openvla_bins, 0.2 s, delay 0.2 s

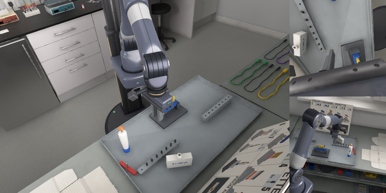R 49 71 723, 8 73 68, -62 -50 60, 20. Base. Camera 669, -8 -73 -68

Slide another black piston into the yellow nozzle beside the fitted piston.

119 159 113 128 128 127 45 128 128 128
